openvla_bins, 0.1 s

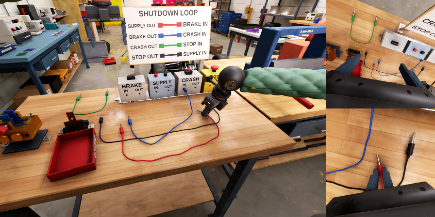R 194 21 695, -22 60 77, 77 -37 51, 13. L -212 -261 599, 0 81 59, 95 -18 25, 110. Camera 442, 0 -81 -59

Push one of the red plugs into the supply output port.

128 125 126 128 129 129 1 128 128 128 128 128 128 255
